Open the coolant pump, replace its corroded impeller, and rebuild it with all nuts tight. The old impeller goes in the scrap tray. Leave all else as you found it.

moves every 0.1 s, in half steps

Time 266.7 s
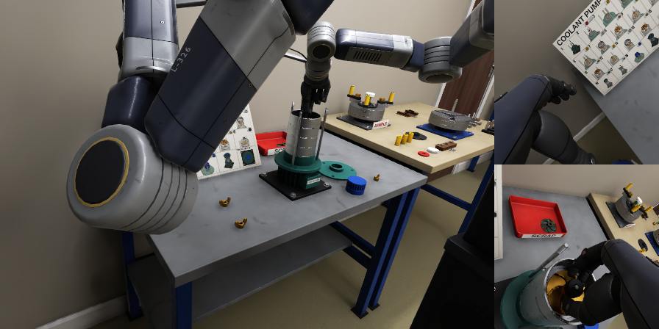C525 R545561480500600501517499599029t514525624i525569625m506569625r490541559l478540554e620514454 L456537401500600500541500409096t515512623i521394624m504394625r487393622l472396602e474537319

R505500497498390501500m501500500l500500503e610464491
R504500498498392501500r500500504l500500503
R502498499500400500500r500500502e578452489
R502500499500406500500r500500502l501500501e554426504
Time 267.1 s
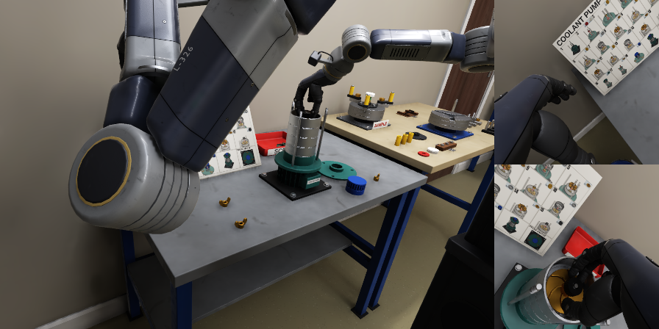C525 R546561480501600500448500585029t515524624i524569625m507568625r490541564l478540557e640505452 L456536401500600500541500409096t515512623i521394624m504394625r487393622l472396602e474537319

R503498501498418501500l501500501
R503496501499430503500r500499501
R503498501499438503500r500499501l500499501
R502498504498438501500
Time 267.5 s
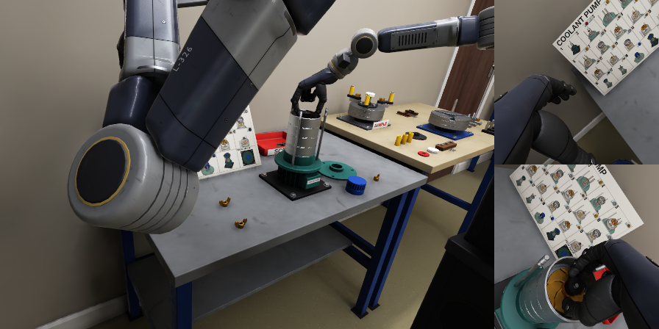C525 R546561480501600501407500536029t515524624i524569625m507569625r490540566l478540558e645493453 L456537401500600500541500409096t515512623i521394624m504394625r487393622l472396602e474537319

R499498503500436500500
R498496501501434502500l501500501
R499498498501430502500e467550501
R501500497500418500500
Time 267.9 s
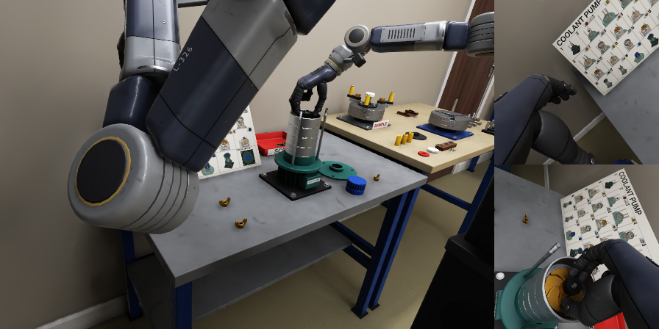C525 R546561481500600501401500487029t515524624i524569625m507569625r490540566l479540559e641500453 L456536401500600500541500409096t515512623i521394624m504394625r487393622l472396602e474537319

R502500499500406500500
R500498500500398500500l500499500e404492532
R499500498502392499500
R499498498502390499500e374468527
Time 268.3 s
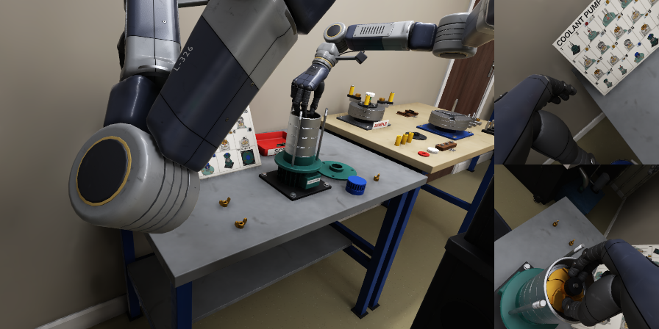C525 R546561481499600500437500422029t515524624i524569625m507569625r490540566l479539559e621500459 L456537401500600500541500409096t515512623i521394624m504394625r487393622l472396602e474537319

R498498496501394497500
R499496498501428497500
R501498497502470499500
hold
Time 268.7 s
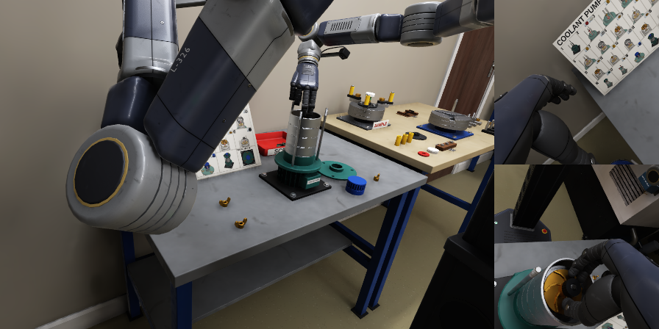C525 R545561480499600500485500401029t515524624i524569625m507569625r490540566l479539559e604496461 L456537401500600500541500409096t515512623i521394624m504394625r487393622l472396602e474537319

hold
R504498500
hold
Rt500504500i500495500m500496500
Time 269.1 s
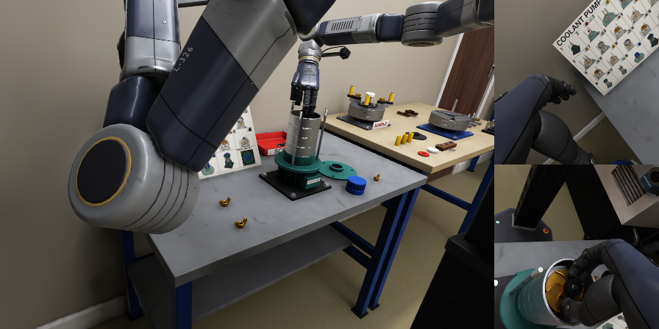C525 R546561480499600500485500401029t515524624i524569625m507569625r490540566l479539559e604496461 L456537401500600500541500409096t515512623i521394624m504394625r487393622l472396602e474537319

R502498499500502500500
Rt500504500i500495500m500496500
R504500498500504500500t500504500i500496500m500496500
R504500498500522500500t500501500i500499500m499500500
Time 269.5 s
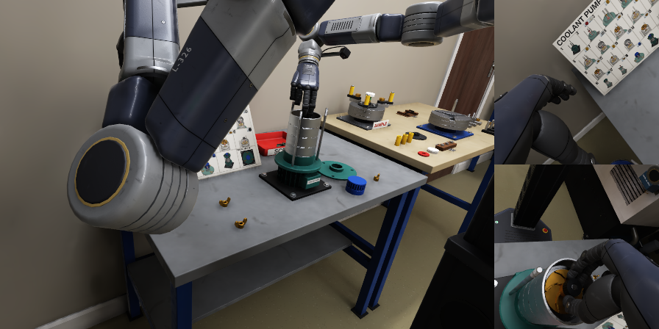C525 R546561480500600500484500401021t515528624i524564626m507564625r490540566l479539559e604496461 L456537401500600500541500409096t515512623i521394624m504394625r487393622l472396602e474537319

R504500500500562500500t501509497i499495498m499496498r500500499l500500499e565510500
R505500502500594500500t503522493i498489496m499490496r500500497l500500498
R506500499500606500500t505532487i497483494m500485494l501500497
R505498497501608502500t505530488i497482494m500486494r500500497l501501497e613522471
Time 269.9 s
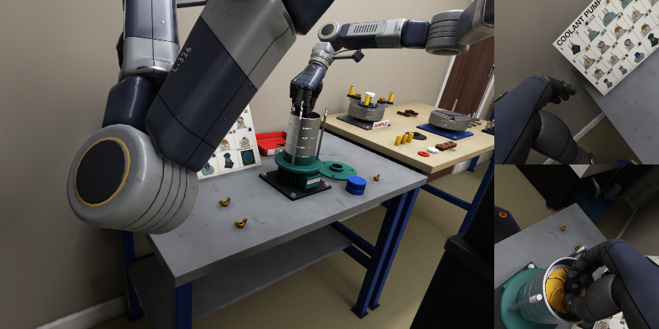C525 R546561481501600501430501428017t514531623i524564625m506563625r490540564l479539557e623500459 L456537401500600500541500409096t515512623i521394624m504394625r487393622l472396602e474537319

R505498497501606502500i497481493m500485493r500500497
R503498496499600503500r500500497l501500498e582496471
R503498496501588502500r500500497l500500498
R503500496500578500500
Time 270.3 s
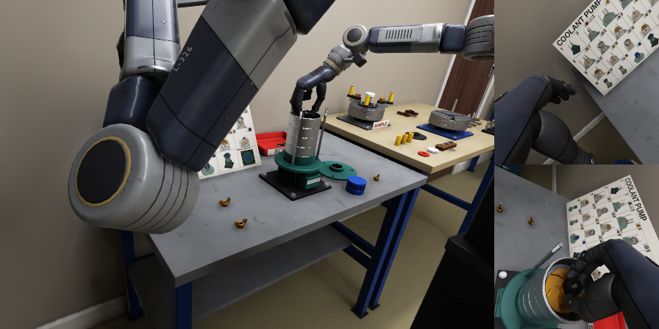C525 R546561481500600501400500495017t513531624i525563625m507563625r490540560l479539554e642499453 L456537401500600500541500409096t515512623i521394624m504394625r487393622l472396602e474537319

R503500496500572500500t506528489i496483494m498485494r500501497l500500498e526480493
R503498496501568502500
R502500495501566502500t506526489i496484494m499487494l500501498
R502500495500566500500t505525490m500488495r499501499
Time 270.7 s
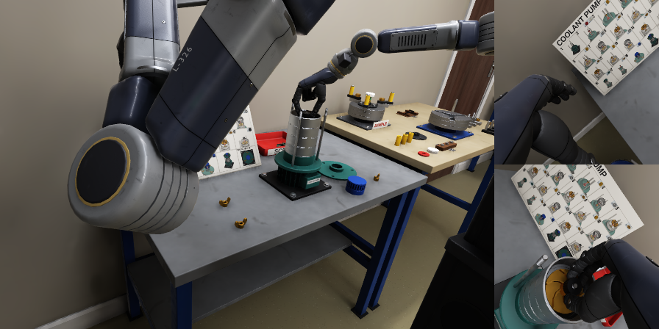C525 R546561480500600500411500545017t514531624i524564626m505563625r490541557l479540552e645497452 L456537401500600500541500409096t515512623i521394624m504394625r487393622l472396602e474537319

R500500496499574498500
R500500496500584500500r500501499l500501499
R500498496502594499500e440556506
R499500498502602499500
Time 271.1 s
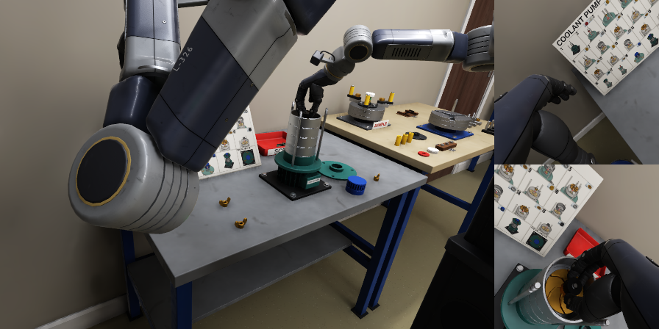C525 R546561480499600500454500589017t515531624i523564626m505563625r490542556l478541551e638507452 L456537401500600500541500409096t515512623i521394624m504394625r487393622l472396602e474537319

R497500499502608499500r499502499e397540515
R499498498500610500500
R500498500499608498500t505527489i498483494e386524505
R500498500499608498500
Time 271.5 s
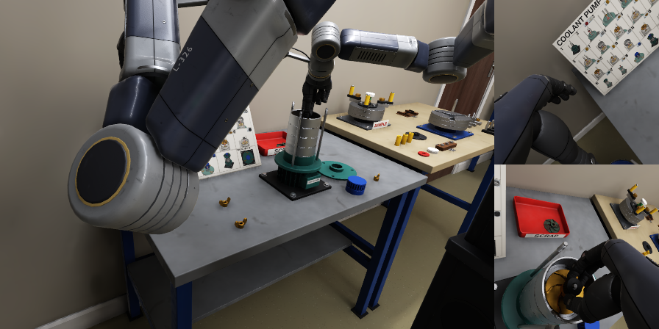C525 R546561480499600500533501594017t515531624i523563625m505562625r490543556l478541551e616515453 L456537401500600500541500409096t515512623i521394624m504394625r487393622l472396602e474537319

R500498500501586497500t502515496i499492498m500494498
R500498500501544497500t501500500i499501500m500501500
R502498499500514500500t501499500i499502500m500501500
R502500499500506500500t501498500i499503500m500502500
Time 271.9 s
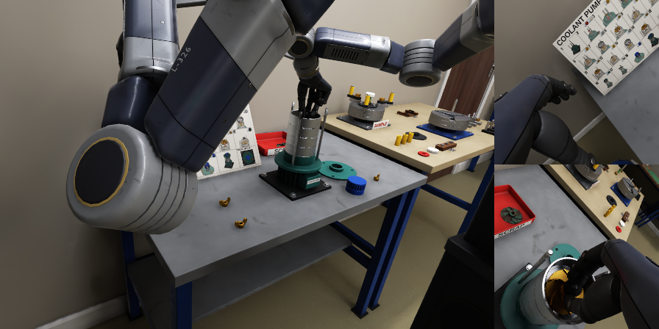C525 R546561480499600500567500574021t513529624i523565626m505564625r489543556l478541551e605517452 L456537401500600500541500409096t515512623i521394624m504394625r487393622l472396602e474537319

R502500499500480500500t501497500i500504500m500503500e514492506
R501498497502434499500t501497500i500504500m500504500
R503498496501404497500i500502500e590482508
R505498497499394498500r500499502l500499501
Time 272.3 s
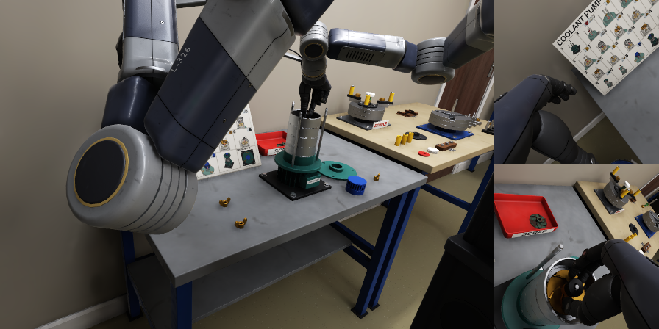C525 R545561480500600501532499595028t514525624i523569626m505568625r489543556l478541551e615515453 L456537401500600500541500409096t515512623i521394624m504394625r487393622l472396602e474537319

R505500497500392500500m501501500r501496504l501498505e608470496
R505500497500392500500r500499505l501498505
R504498498500394500500i501500500r500499503l501498504e596454489
R504498498498396501500r500501504l500500504
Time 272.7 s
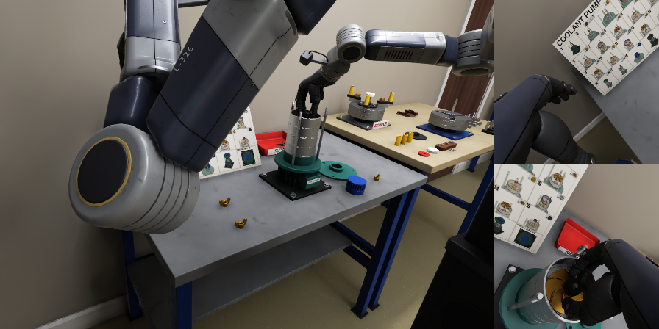C525 R546561480501600501453500588029t515525624i523569626m506569625r490541561l479539556e637507452 L456536401500600500541500409096t515512623i521394624m504394625r487393622l472396602e474537319

R504500498498406501500e554422504
R503498501499422503500r500501503l500500503
R502496504499434503500r500500502
R502496504501438502500
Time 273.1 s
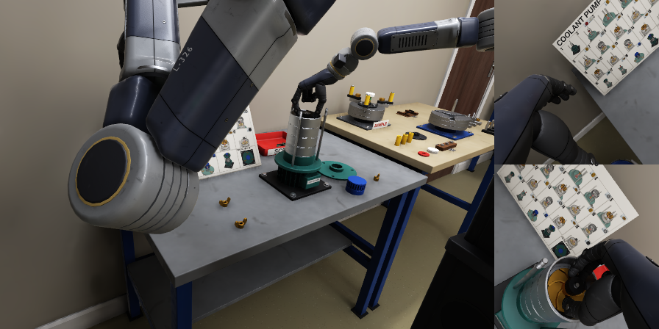C525 R546562480501600500410501544029t515525624i524569626m506569625r490541565l478539560e645493453 L456537401500600500541500409096t515512623i521394624m504394625r487393622l472396602e474537319

R502498504501438502500r500499501
R501498502500438500500r500499501
R500498500500438500500e477548498
R499498498500426500500e460560500
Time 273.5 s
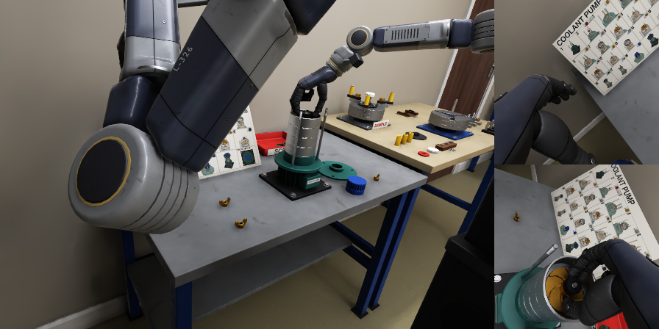C525 R546561481501600501400501499029t515525624i524569626m506569625r490540566l478539560e642498453 L456536401500600500541500409096t515512623i521394624m504394625r487393622l472396602e474537319

R501500497500410500500
R499500498500400500500
R497498499500394500500e396488533
R498498496500416500500
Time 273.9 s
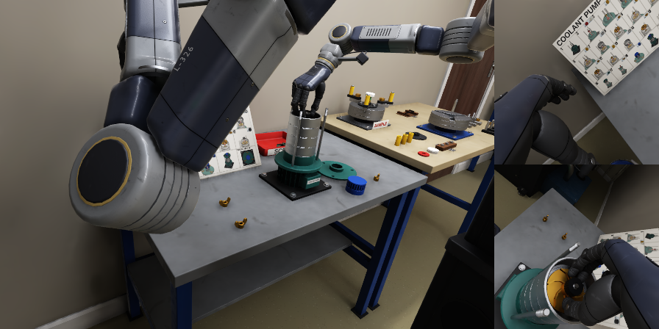C525 R546561481500600500419500441029t515525624i524569626m506569625r490540566l478539560e625502458 L456536401500600500541500409096t515512623i521394624m504394625r487393622l472396602e474537319

R499496498500460500500
R504498498502490499500
hold
hold
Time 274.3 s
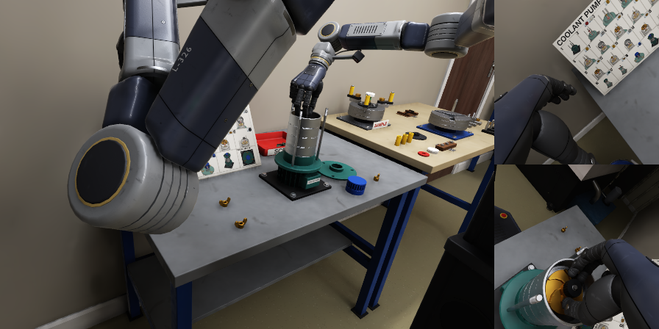C525 R546561480499600500439500421029t515525624i524569626m506569625r490540566l478539560e620501459 L456536401500600500541500409096t515512623i521394624m504394625r487393622l472396602e474537319

hold
Rt500503500i500495500m500496500
Rt500504500i500494500m500495500
Rt500504500i500494500m500495500
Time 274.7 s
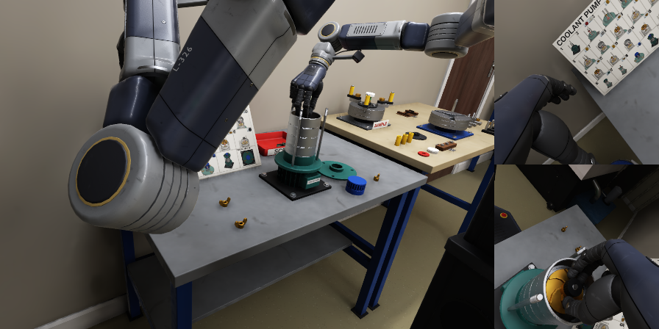C525 R546561480500600500439500421023t515527624i524565626m506566625r490540566l478539560e620501459 L456537401500600500541500409096t515512623i521394624m504394625r487393622l472396602e474537319

R502498499t500504500m500496500
Rt501505499i499496499m500497499
R502500499t502517494i498490496m500492496r500500498l501501498
Rt503529489i497484494m499486493r500500497
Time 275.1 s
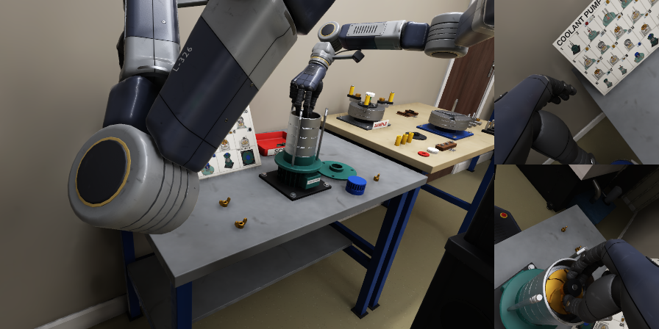C525 R546561480500600500439500421019t515529624i524563626m506564625r490540565l479539559e620501459 L456537401500600500541500409096t515512623i521394624m504394625r487393622l472396602e474537319

Rt504531487i497483494m499485493r500500497l501501497
Rt504531487m500485493r500500497
Ri497482493r500500497l500500498
R502498499500508500500r500500497l500500498
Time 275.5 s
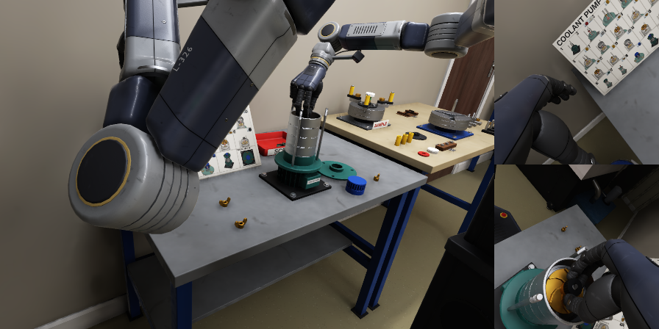C525 R546561481500600500439500421017t515531624i524563625m506563625r490540561l479540556e620501459 L456537401500600500541500409096t515512623i521394624m504394625r487393622l472396602e474537319

R504498498500542500500r500500497l500500498e545504491
R504498500500580500500
R506498499501598502500t504529488i497483494m499486494r500501497l500501498e593512470
R504498500501600502500
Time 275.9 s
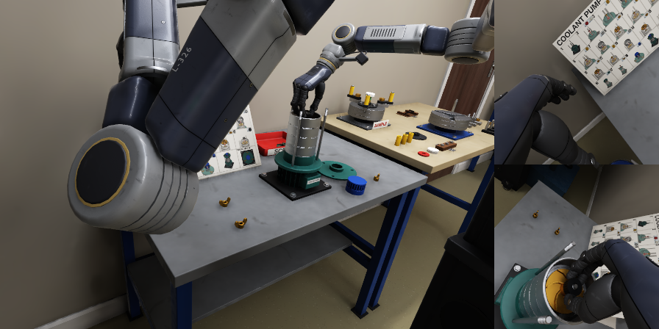C525 R546561480500600500408500460017t514531624i524562625m507563625r490541558l479540554e634503455 L456537401500600500541500409096t515512623i521394624m504394625r487393622l472396602e474537319

R504498498501590502500t504527489i497484494l500501498
R502498499501580502500t506526490i497485495r500501499l500501498e543476487
R502500499500576500500t507524491i497486495m499486494e528490488
R504500498500574500500t508523492i497487496m499487495r499501499e513536477
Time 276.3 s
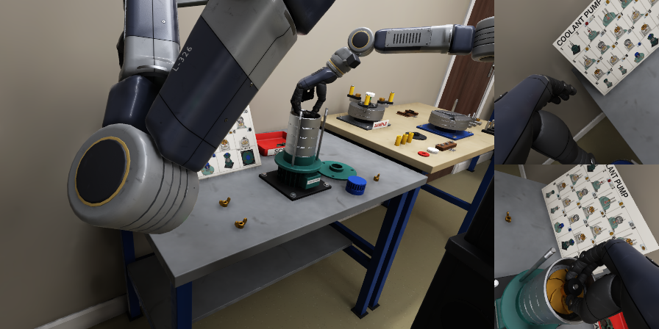C525 R546561480500600500402500522017t511531623i525561625m507564625r490542556l478542551e645501451 L456537401500600500541500409096t515512623i521394624m504394625r487393622l472396602e474537319

R503500496500574500500t508522493i496488496r499501499e499578467
R502500499500582500500t509520493i496489496m498487495
R503498501500590500500t509519494i497490497m498488495
R503498501500594500500t509517495i498491497r500501500
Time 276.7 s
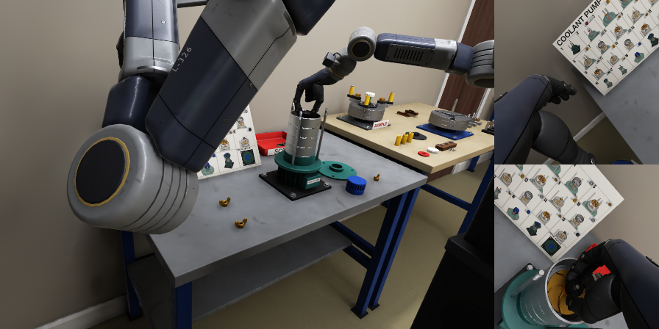C525 R546561480500600500432500573017t512531623i524561625m506565626r490542556l478542551e642515446 L456537401500600500541500409096t515512623i521394624m504394625r487393622l472396602e474537319

R502500504502600499500t509520493i498489496m500487494
R504498503502586499500i497490496
R505498502502548499500t510523492i497490496m500486494
Rt512525491i497489496m499484494
